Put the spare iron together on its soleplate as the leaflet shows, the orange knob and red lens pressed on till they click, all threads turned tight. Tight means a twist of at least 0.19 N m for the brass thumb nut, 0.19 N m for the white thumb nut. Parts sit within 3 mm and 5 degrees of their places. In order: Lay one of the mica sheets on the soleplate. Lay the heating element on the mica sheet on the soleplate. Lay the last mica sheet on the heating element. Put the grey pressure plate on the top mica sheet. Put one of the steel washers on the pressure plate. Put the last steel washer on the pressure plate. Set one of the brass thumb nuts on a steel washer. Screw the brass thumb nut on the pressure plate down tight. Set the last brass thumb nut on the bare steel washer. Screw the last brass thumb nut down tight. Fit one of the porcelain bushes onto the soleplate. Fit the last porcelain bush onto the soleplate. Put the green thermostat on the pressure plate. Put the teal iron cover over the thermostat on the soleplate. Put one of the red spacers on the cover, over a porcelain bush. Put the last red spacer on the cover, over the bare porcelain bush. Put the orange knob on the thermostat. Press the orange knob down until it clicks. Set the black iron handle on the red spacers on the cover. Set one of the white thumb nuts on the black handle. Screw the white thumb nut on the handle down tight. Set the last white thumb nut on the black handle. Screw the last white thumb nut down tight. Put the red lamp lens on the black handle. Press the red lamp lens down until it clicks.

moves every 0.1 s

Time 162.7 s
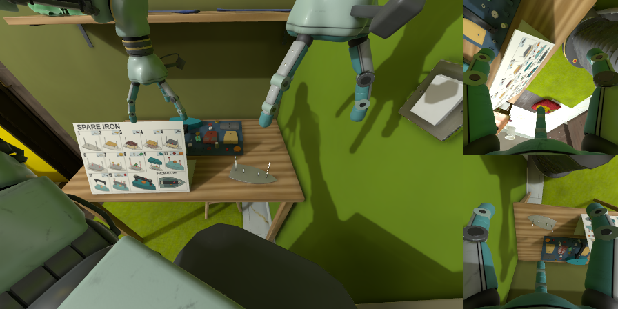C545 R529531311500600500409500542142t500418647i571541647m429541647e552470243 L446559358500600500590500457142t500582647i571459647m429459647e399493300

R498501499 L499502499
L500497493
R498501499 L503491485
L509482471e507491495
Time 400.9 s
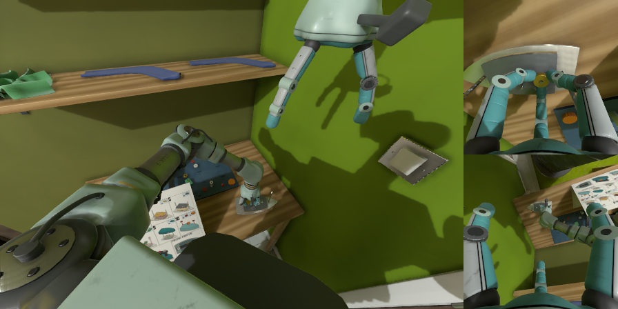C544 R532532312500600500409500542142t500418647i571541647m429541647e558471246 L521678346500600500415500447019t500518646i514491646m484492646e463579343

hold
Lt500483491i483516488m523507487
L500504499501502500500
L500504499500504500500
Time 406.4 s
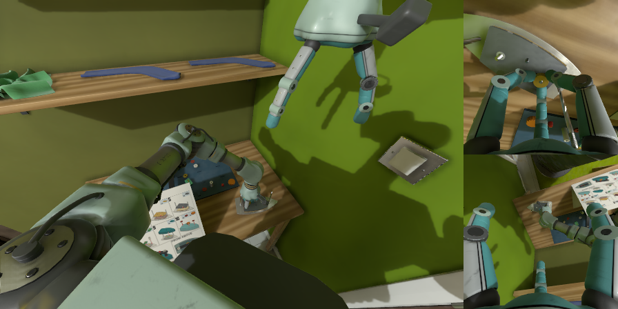C544 R532532312500600500409500542142t500418647i571541647m429541647e558471246 L521678346500600500466500406018t500517646i514491645m484492646e464578343

L500504499501515500500t499483492i486518489m525505487
L499504499501515500500
hold
hold
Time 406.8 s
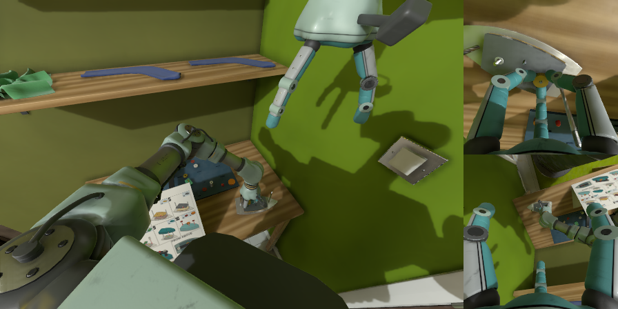C544 R532532312500600500409500542142t500418647i571541647m429541647e558471246 L521678346500600500453500411018t500517646i514491645m484492646e464579343

L500504499t499483491m525505486
hold
L500504499500502500500
L500504499500508500500
L500504499500513500500
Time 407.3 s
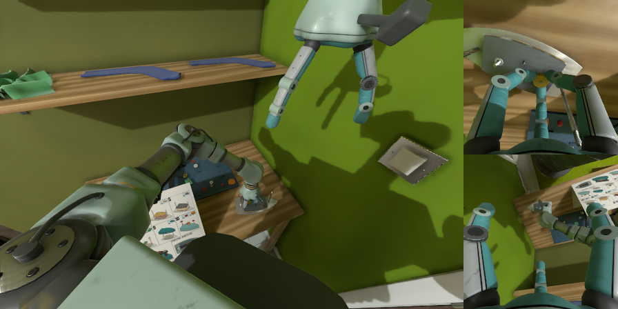C544 R532532312500600500409500542142t500418647i571541647m429541647e558471246 L521678346500600500450500414018t500517646i514491645m484492645e464579343

L500504499500513500500t499483491i486519488
Lt499483492m525505487
Lt499483492
Lt499483491
Lt499483491
L500503499501499500500t499487494i487511492m518507491
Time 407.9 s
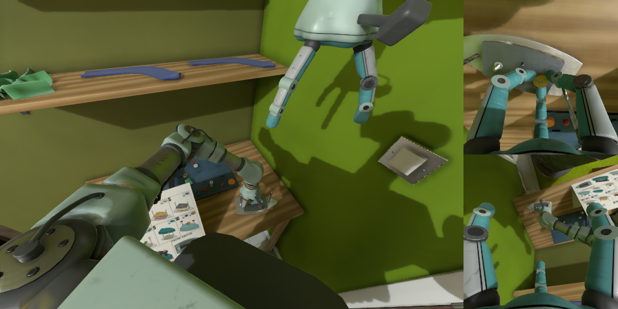C544 R532532312500600500409500542142t500418647i571541647m429541647e558471246 L521678346500600500443500418018t500517646i514491645m484492645e464579343

L500503499501488500500t500496499i496505498m507501498
L500503499500476500500t500501500i501500500m500499500
L500502499500474500500t500502500i502500500m499498500e505494501
L500500499500480500500t500503500i503499500m498498500
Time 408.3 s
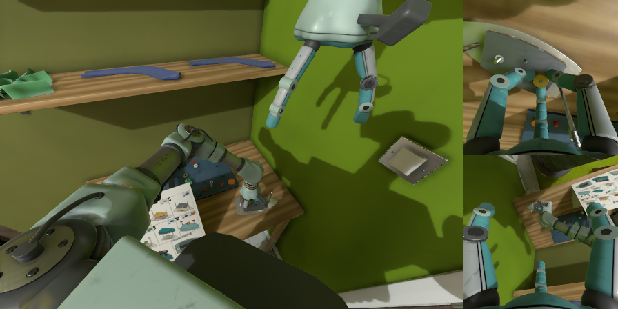C544 R532532312500600500409500542142t500418647i571541647m429541647e558471246 L521678346500600500461500408022t500519646i516491646m483491646e464579343

L500494498
L500486498500495500500
L500472498t500502500i501499500m499500500
L500461499i501499500m499499500
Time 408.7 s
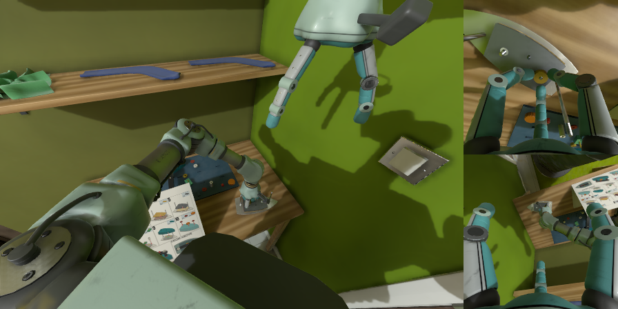C544 R532532312500600500409500542142t500418647i571541647m429541647e557471245 L520674346500600500470500405026t500521646i518490646m481490646e463574343

L500453499t500502500i502499500m499499500
L500451499
L500458498i501499501
L500469498
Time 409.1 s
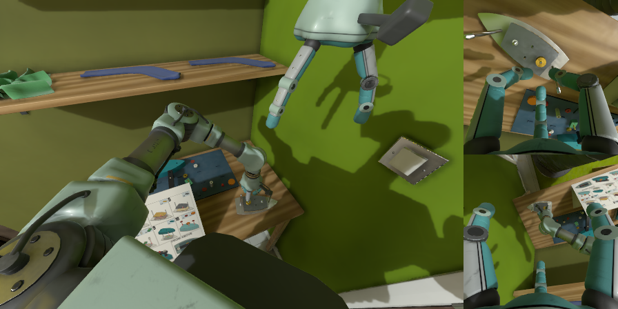C544 R532532312500600500409500542142t500418647i571541647m429541647e558471246 L521657346500600500470500405030t500523646i520489646m481489646e461562346

L500484498m499499501
L500493499
hold
hold
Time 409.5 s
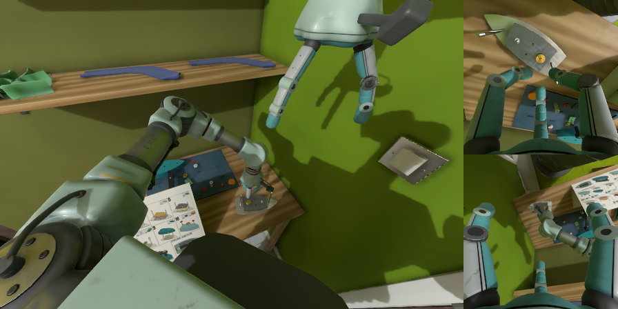C544 R532532312500600500409500542142t500418647i571541647m429541647e557471245 L520653346500600500470500405031t500523646i520488647m480488647e460559346

hold
L500490499t500502501i502499500m499499500
L496481501
L481481509500502500500t500502500
